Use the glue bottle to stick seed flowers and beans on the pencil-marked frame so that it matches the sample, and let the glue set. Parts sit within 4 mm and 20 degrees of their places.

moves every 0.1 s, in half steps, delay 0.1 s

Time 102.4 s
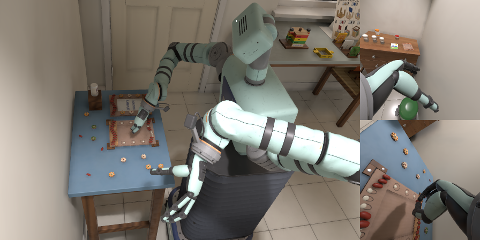C545 R483741471463592511470500404000t514530590i516546592m506538553e522692558 L508634331417555488468472591081t513510603i518411604m503411605e607605339

R553506526496468486500
R551508526496470482500
R549512522497472478500
R541514519499474474500
R530514515499482472500
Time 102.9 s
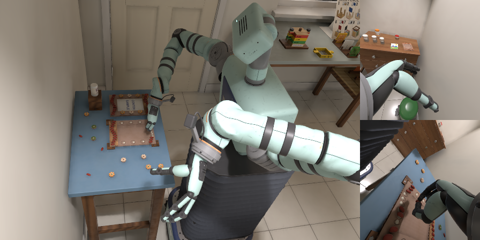C545 R499745478479598500501500400000t514530590i516546592m506538553e525676567 L508634331417555488468472591081t513510603i518411604m503411605e607605339

R519512510499488472500
R511512505499492476500
R504508502500498482500
R504504500501500488500
R502500500501500492500
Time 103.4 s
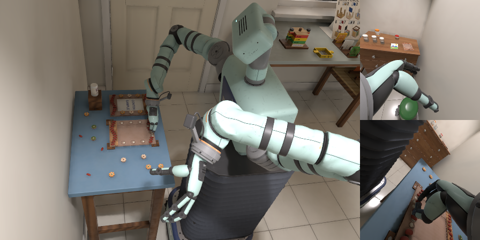C545 R502748479498600499507499400000t514530590i516546592m506538553e522674565 L507634331417555488468472591081t513510603i518411604m503411605e607605339

hold
hold
hold
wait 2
R502502500
R502508500500498500500
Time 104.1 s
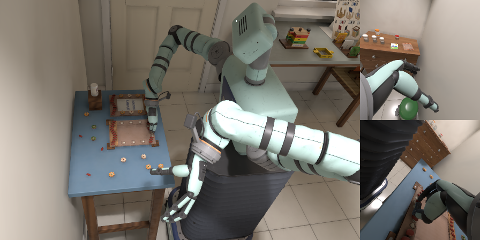C545 R502748479500600499507500400000t514530590i516546592m506538553e521674565 L508634331417555488468472591081t513510603i518411604m503411605e607605339

R502514500
R502516500t501505499i501494496
R502514500
R502508500t501504499i501495497
R502502500t500501499i500498499
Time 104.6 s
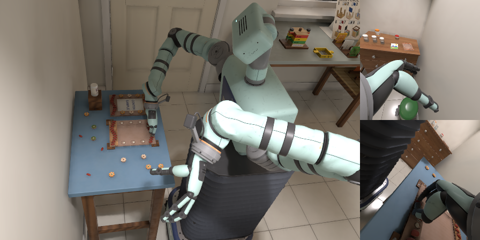C545 R502753479500600499508499400000t515530591i516546592m506538553e521677564 L507634331417555488468472591081t513510603i518411604m503411605e607605339

Rt500499499i500501500
Rt500498499i500502500
Rt500498500i500503500
Rt500497500i500503500
Rt500496500i499505500m500499503
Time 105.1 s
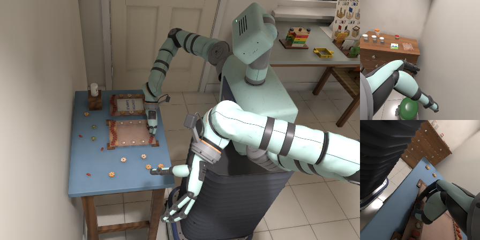C545 R502753479500600500508500400003t514527590i516549592m506538553e521677564 L507634331417555488468472591081t513510603i518411604m503411605e607605339

Rt500498500m500500505
Rm500500505
Rm499500505
Rm499500504
Rm500499504
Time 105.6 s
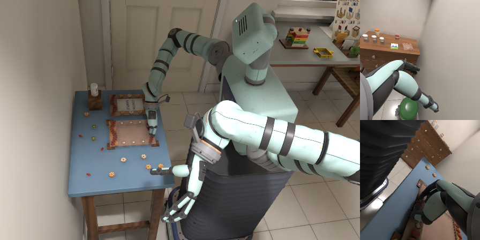C545 R502753479500600500508500400007t514525590i515553592m505537560e521677564 L508634331417555488468472591081t513510603i518411604m503411605e607605339

Rm500500502
hold
Rm500500501
hold
R506496501
R510494503
R514496502
R516498502
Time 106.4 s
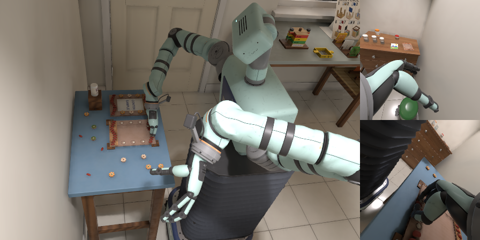C545 R503752480500600500508500400007t514525590i515553592m505536562e522677564 L507634331417555488468472591081t513510603i518411604m503411605e607605339

R514500500
R508500501
hold
R502498500
Rt500502501i500497500
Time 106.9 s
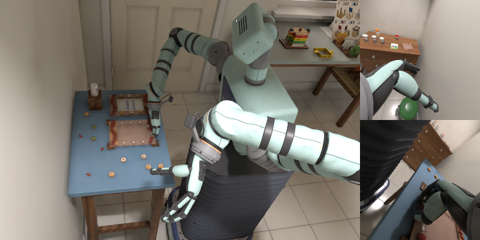C545 R505753480500600500508500400007t514525590i515553592m505536562e522677565 L507634331417555488468472591081t513510603i518411604m503411605e607605339

Rt500504501i500495500
Rt500504500
Rt500504500i500496500
Ri500498500
Rt500502500
Rt500500499i500497499
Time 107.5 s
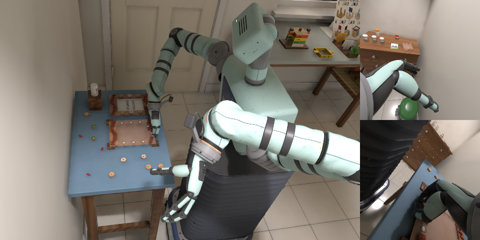C545 R506753480500600500508500400000t514530591i515548592m505536562e522677565 L508634331417555488468472591081t513510603i518411604m503411605e607605339

Rt500501500i500499500
hold
R496498500i500501500
R490498499
R490496499
R492496499
R492498501
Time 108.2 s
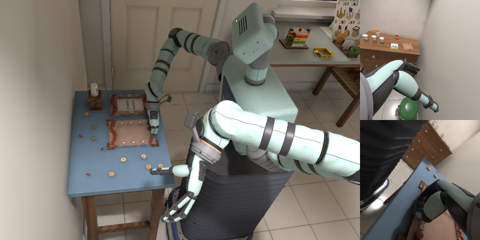C545 R503753480500600499508499400000t515531591i516547592m505536562e521677564 L507634331417555488468472591081t513510603i518411604m503411605e607605339

R494498501
hold
hold
R504494500
R508492501
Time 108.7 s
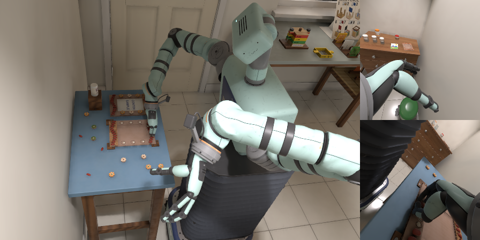C545 R502753480500600500508499400000t514531591i516547592m505536562e521677564 L507634331417555488468472591081t513510603i518411604m503411605e607605339

R508486501
R504482500
R496480498
R488480499
R482484500
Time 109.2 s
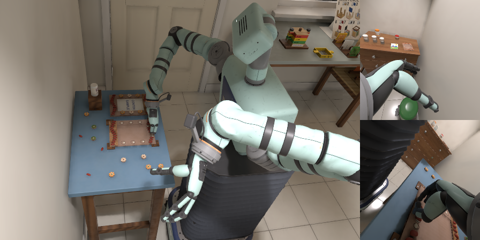C545 R502749480500600500508500400000t514531591i516547592m505536562e521674564 L508634331417555488468472591081t513510603i518411604m503411605e607605339

R484490500
R492494499
hold
hold
hold
hold
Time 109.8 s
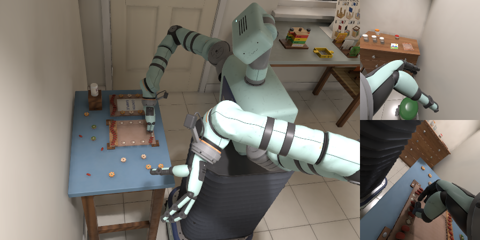C545 R499748479500600500508500400000t514531591i516547592m505536562e520674564 L508634331417555488468472591081t513510603i518411604m503411605e607605339

R498498500502498500500t500495500i499505500
R496500498502496500500
R492500497500492500500
R490502497500488500500
R488502497500486500500
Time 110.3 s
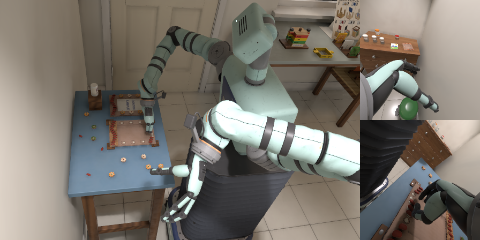C545 R497748479500600500514500401005t514527591i515552592m505536562e518675562 L507634331417555488468472591081t513510603i518411604m503411605e607605339

R487502495500486500500
R489500495500490502500
R496500498500494502500t500504500i500497500
R500500498t500506500i500495500
R502502498i501495500
